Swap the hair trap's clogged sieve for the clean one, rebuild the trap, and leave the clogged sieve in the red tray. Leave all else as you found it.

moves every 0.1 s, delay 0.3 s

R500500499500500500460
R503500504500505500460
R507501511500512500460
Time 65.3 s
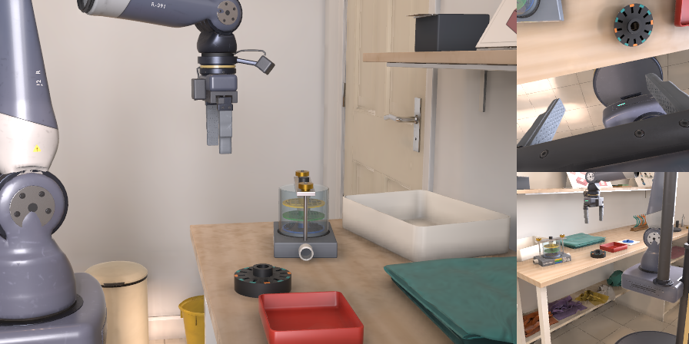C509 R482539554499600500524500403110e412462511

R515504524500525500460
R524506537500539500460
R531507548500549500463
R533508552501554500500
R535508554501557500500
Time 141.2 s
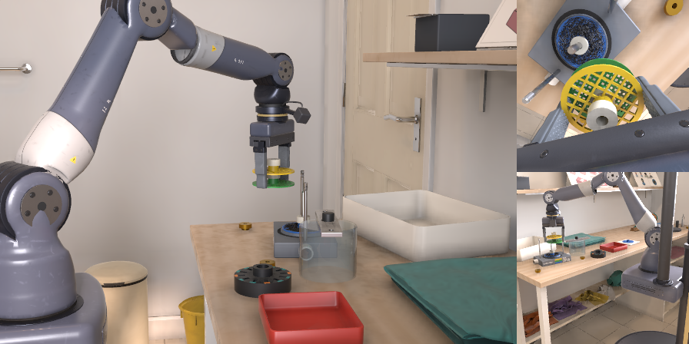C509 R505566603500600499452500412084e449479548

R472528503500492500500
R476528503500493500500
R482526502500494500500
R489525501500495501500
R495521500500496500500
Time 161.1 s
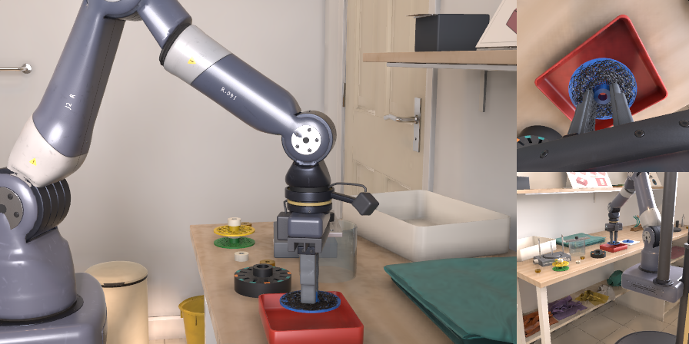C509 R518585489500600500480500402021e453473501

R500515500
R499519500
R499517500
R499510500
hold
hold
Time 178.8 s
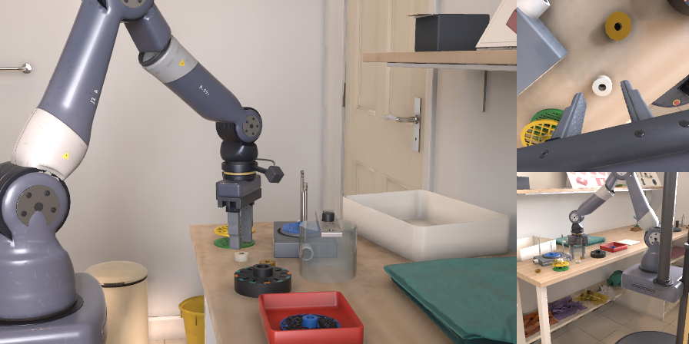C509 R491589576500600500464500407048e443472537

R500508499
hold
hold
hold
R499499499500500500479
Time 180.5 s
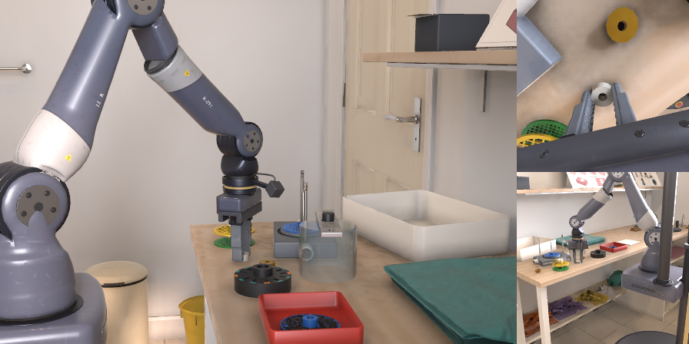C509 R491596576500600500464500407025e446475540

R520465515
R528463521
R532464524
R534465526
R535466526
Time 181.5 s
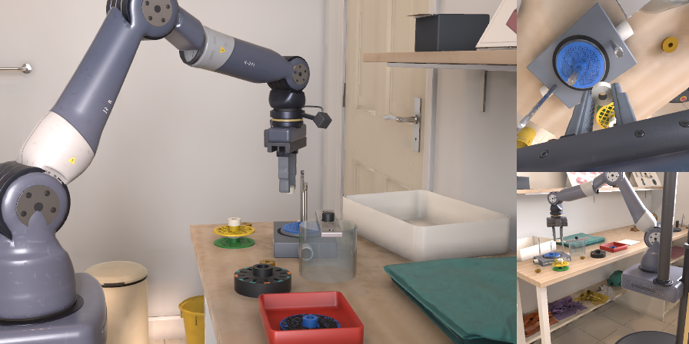C509 R516564595500600500465500407025e452479544

R503512502
R500509499
hold
hold
R499499499
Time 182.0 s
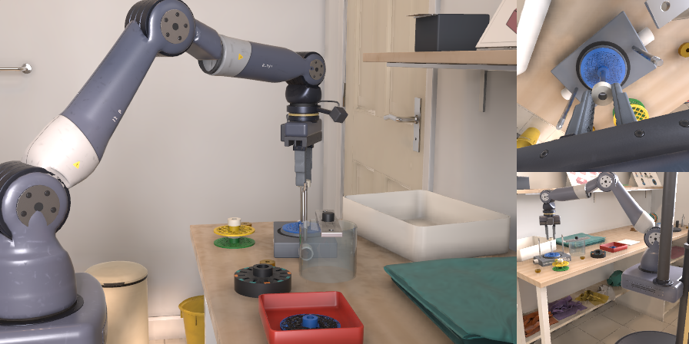C509 R523565601500600500465500407025e458486549

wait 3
R499499499
hold
hold
R499500499
R499502498499499500500
R499503498
R500504499500500500500
R500504499
R500505498
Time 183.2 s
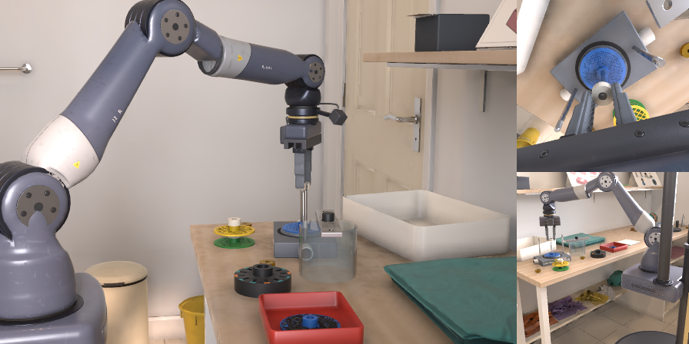C509 R522565601500600500465500406025e458486549

R499504499
R499503499
R499502499
hold
hold
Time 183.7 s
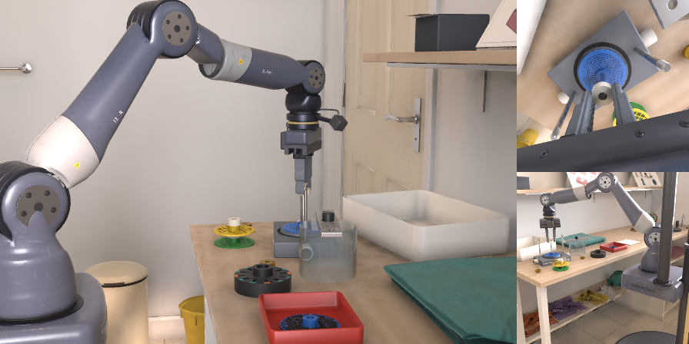C509 R523568601500600500465500406025e459487550

hold
R499506499
R500514499
R500524498
R500529498
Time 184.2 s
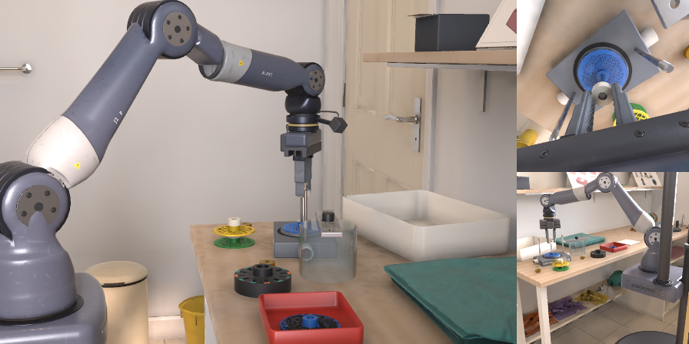C509 R523569601500600500465500406025e459487550

R499524499
R499516499
R499507499
hold
hold
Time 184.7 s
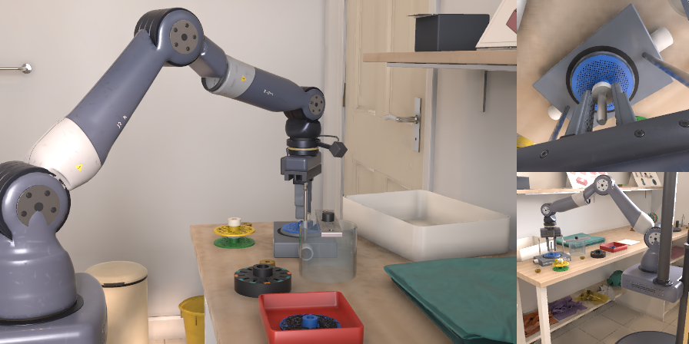C509 R523582600500600500465500406025e461490552

R499500499500500500517
hold
hold
hold
R500499499
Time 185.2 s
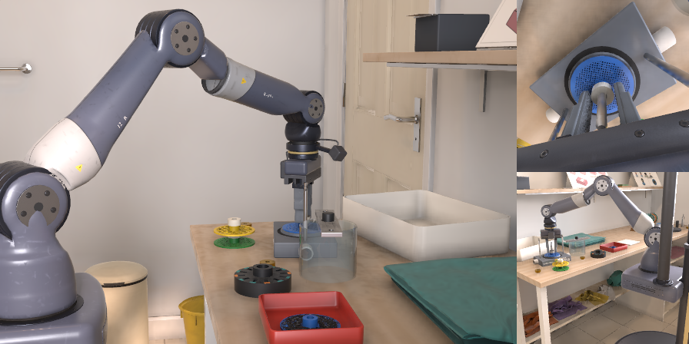C509 R522583600500600500465500406036e462491552

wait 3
R499492499
R499482499
R499469499
R499458498
R499451498
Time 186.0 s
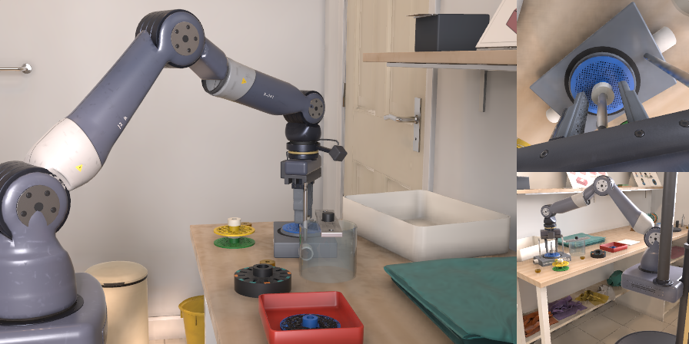C509 R523582600500600499465499406042e462490552

R497450499501499500500
R492453500501498500500
R484462501500498500540
R474482503500498500540
R467503505500497500540
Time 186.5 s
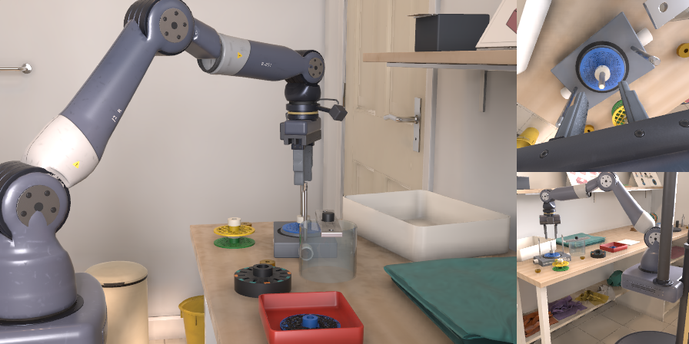C509 R522560600500600500466500406042e457485548

R464521505500498500540
R464531505500498500540
R464537504500498500537
R466537504
R468535504500499501500
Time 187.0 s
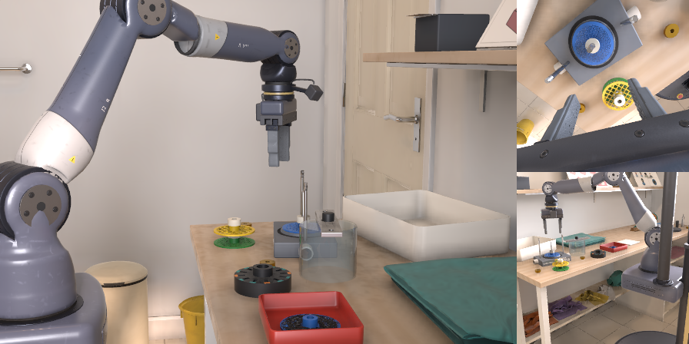C509 R508555603500600500470500405071e448478546

R469532504
R476524503500499500500
R485515501
R494506500
R498501499
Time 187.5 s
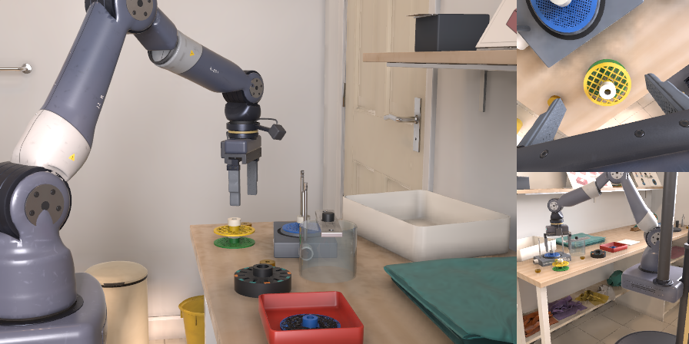C509 R490575606500600500472500404108e442476548

hold
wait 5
R500500499
hold
R500499499
hold
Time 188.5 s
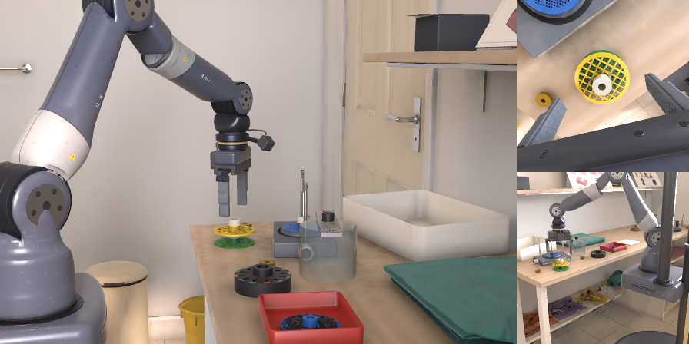C509 R486579606500600500473500404108e441477549

R500503499501499500494
R500511499
R500523499500500500500
R499536499
R499536499
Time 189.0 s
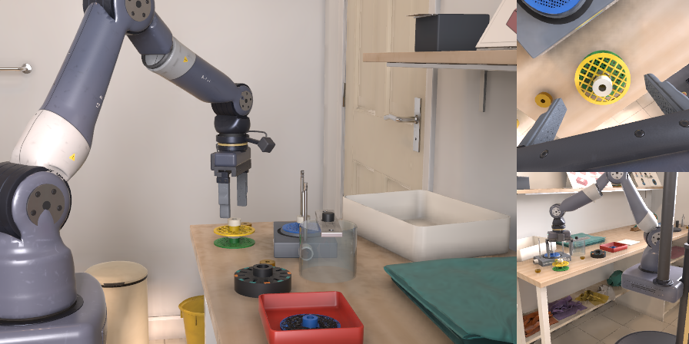C509 R486580606500600500473500404102e441477550

R500526499
R500514499
hold
hold
hold
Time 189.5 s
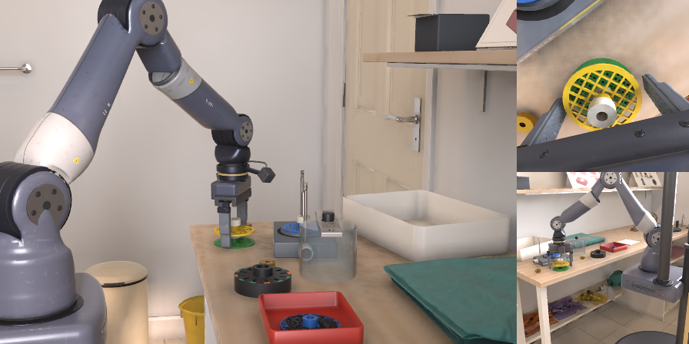C509 R486596606500600500473500404102e446482555

hold
R500500499500500500475
hold
hold
hold
hold
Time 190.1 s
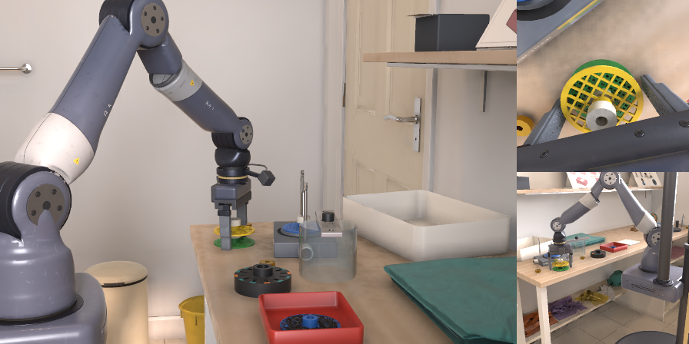C509 R486597606500600500473500404093e446483556

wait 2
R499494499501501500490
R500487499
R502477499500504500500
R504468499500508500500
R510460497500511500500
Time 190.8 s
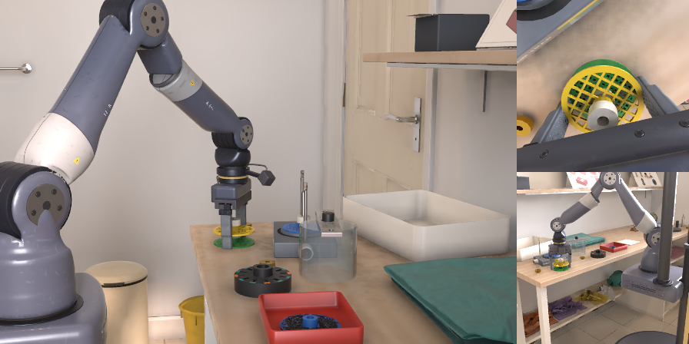C509 R486596606500600500473500404084e446482555

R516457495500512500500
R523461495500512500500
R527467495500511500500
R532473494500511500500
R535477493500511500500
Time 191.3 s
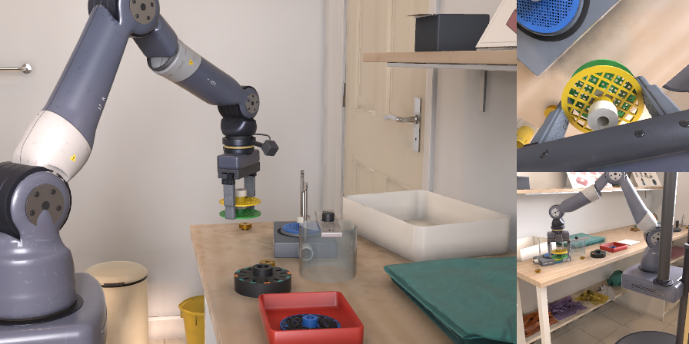C509 R491579605500600500458500409084e443477549

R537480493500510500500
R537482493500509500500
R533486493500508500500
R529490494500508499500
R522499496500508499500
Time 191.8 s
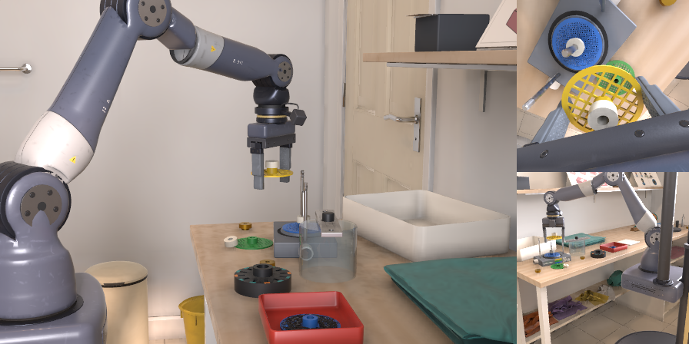C509 R509564603500600500441500420084e450480547

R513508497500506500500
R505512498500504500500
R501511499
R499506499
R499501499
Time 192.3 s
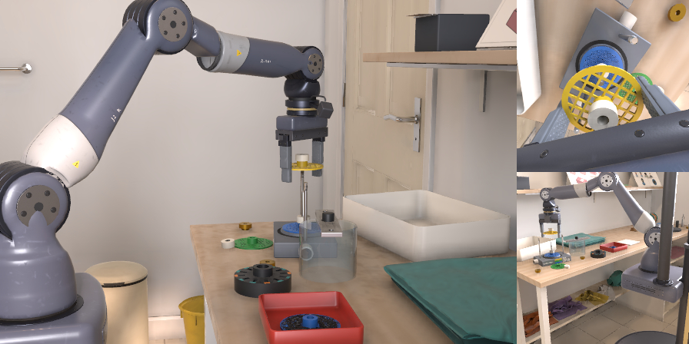C509 R522562601500600500430500429084e458486549

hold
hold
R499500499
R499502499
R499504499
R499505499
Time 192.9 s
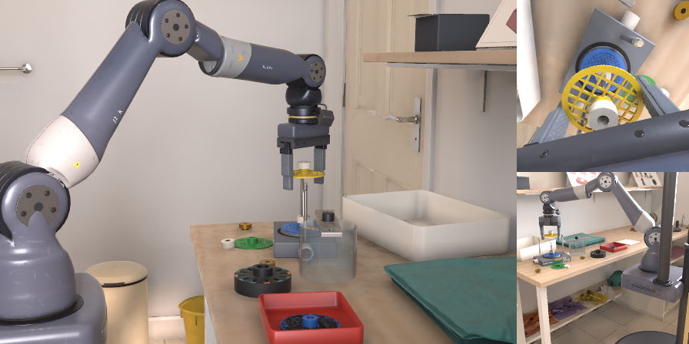C509 R523565600500600500429500430084e458486549

R499504499
R499504499
R500504499
R500504499
R499504499
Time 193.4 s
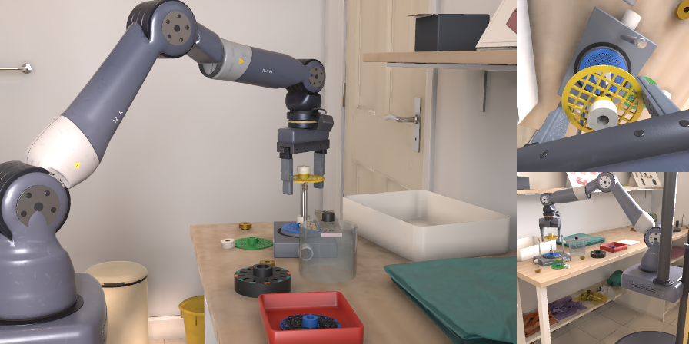C509 R523568601500600500429500430084e459487549

R499505499
R499505499
R500505499
R500505499
R499505499
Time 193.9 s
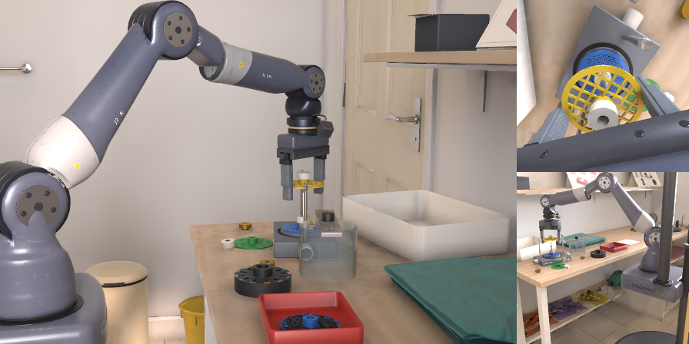C509 R523571601500600500429500430084e459487550

R499504499
R499504499
R499505499
R499505499
R500504499
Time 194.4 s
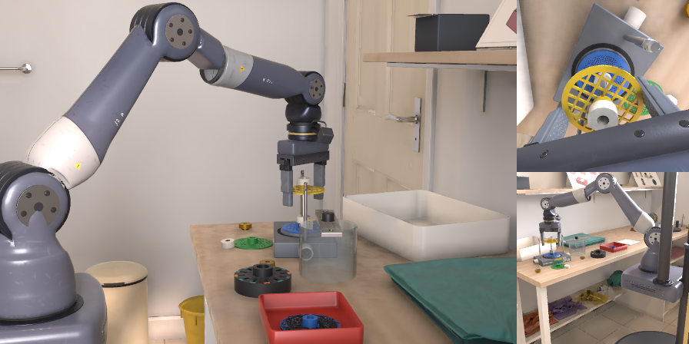C509 R523574601500600500429500430084e460488550

R499504499
R499504499
R499505499
R499505499
R499504499
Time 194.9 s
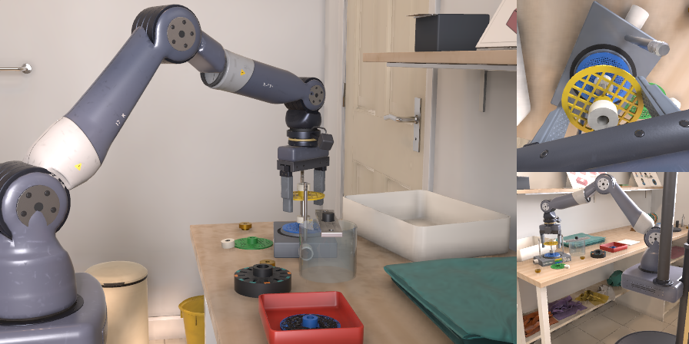C509 R523577601500600500429500430084e460489551

R499504499
R499504499
R499503499
hold
hold
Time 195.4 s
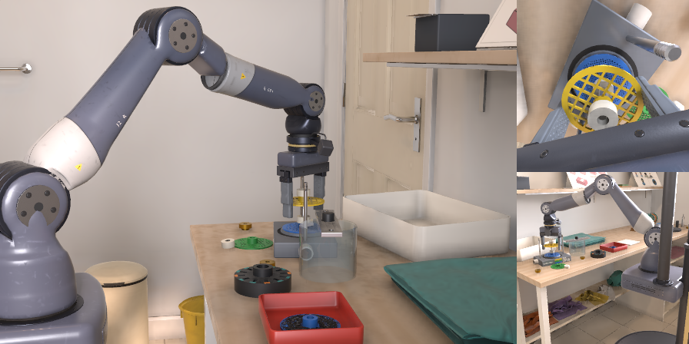C509 R523580601500600500429500430084e461490551

hold
R500499499500500500518
hold
hold
hold
hold
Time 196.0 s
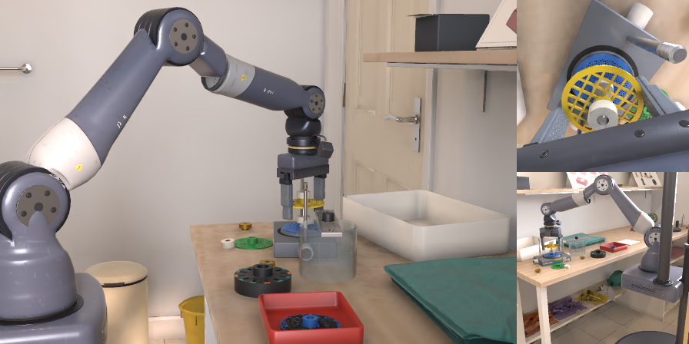C509 R523581601500600500429500430089e461490552

hold
R499491499
R499481499
R499467499
R499456498501498500500
R499449496501492499500
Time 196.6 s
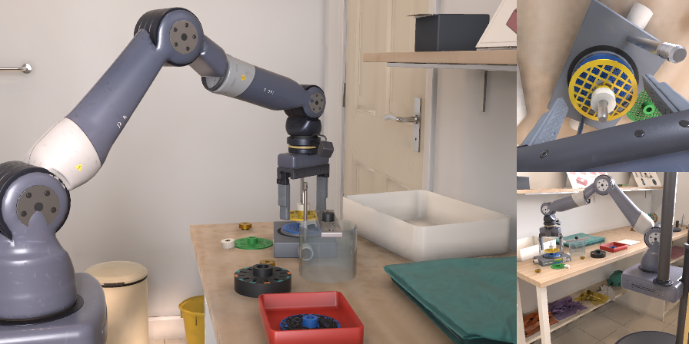C509 R523579601500600500429500430102e461490551

R500449493500487500500
R501456487499484500500
R503465479500482500460
R504479470500481500460
R506493463500482500460
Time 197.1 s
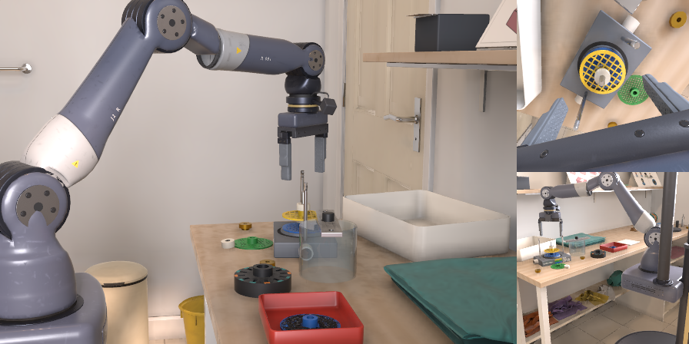C509 R523557600500600501437501423102e457484547

R507507456499483500460
R508516453499484500464
R507522452500485500500
R507523453500486500500
R507524454500486500500
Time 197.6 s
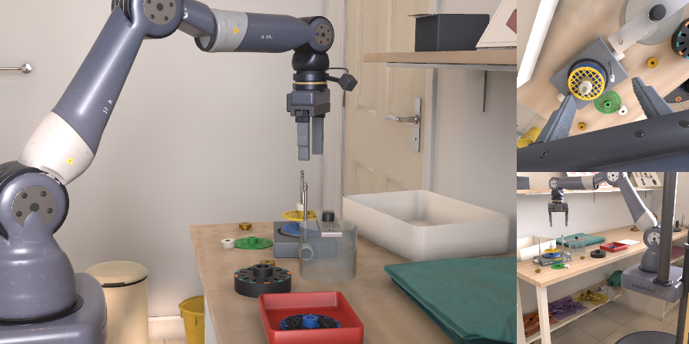C509 R526548583500600500466500406071e454478538

R507522457499487500500
R505516468499490499500
R503510479500493499500
R501504490500497500500
hold
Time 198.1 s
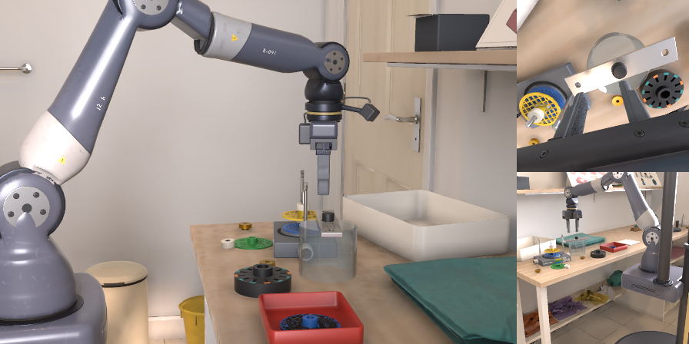C509 R530561558500600501492501400044e455476528

R499499500
hold
hold
hold
hold
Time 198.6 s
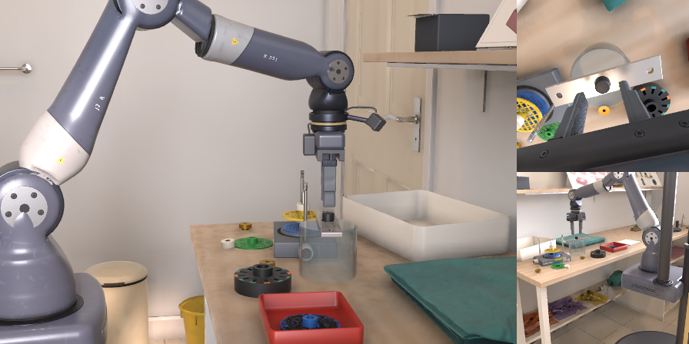C509 R530564553500600500498500400044e456476526

R499500500
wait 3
R500507499500500500494
R500514499
R499517499
R499514499
R499508500
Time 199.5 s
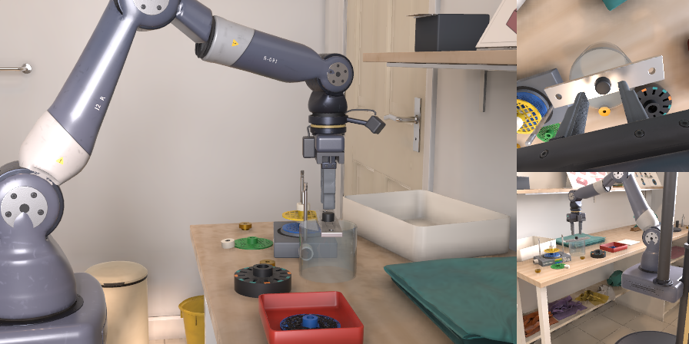C509 R531566553500600500498500400038e456476527

hold
hold
hold
R500499499500500500462
hold
hold
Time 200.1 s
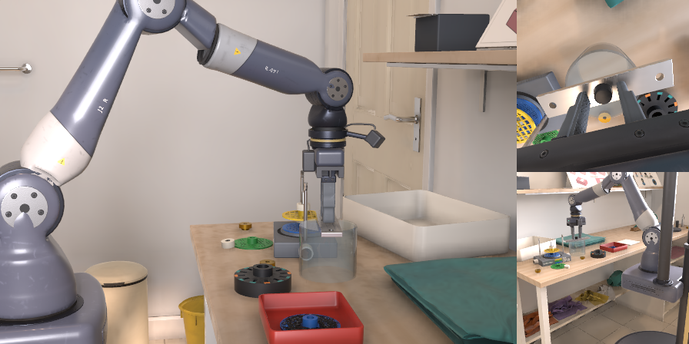C509 R530571553500600500498500400038e458477527

hold
hold
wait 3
R499500499500500500518
hold
hold
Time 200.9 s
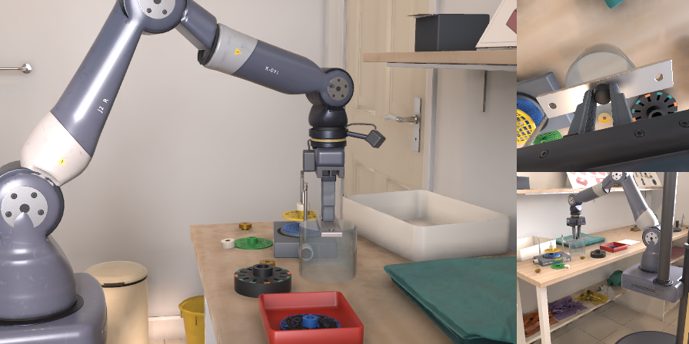C509 R531571553500600500498500400020e458477527

hold
hold
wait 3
R499490499500501499500
R499480500500503499500
R498469504500509500500
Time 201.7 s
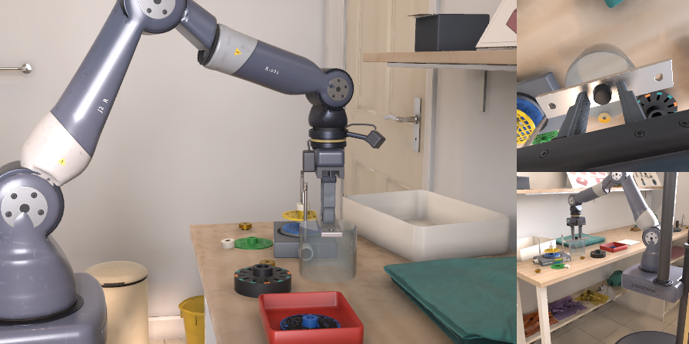C509 R530571553500600500498500400038e458477527

R497464510500515500540
R496468519500519500540
R494479528501519500540
R493493538501519500540
R491504546500519500540
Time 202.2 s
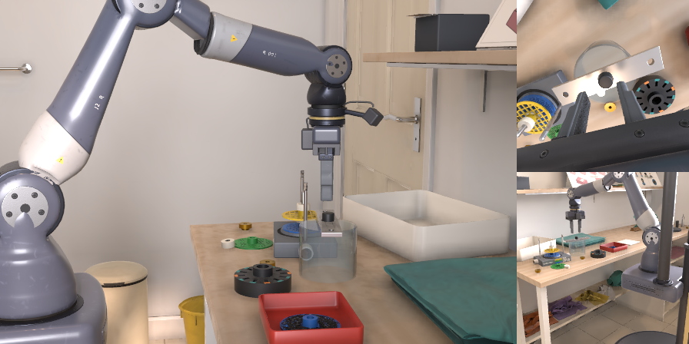C509 R530560555501600500485500401041e454475527

R491511551500519500534
R490513553501519500500
R490514552501518500500
R491513549501517500500
R493510537501514500500
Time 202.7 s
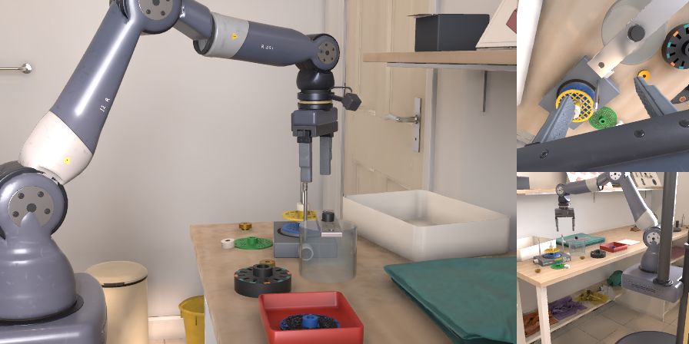C509 R526557577500600499451500413086e455478536

R495506524501509500500
R497502511501504500500
hold
hold
hold
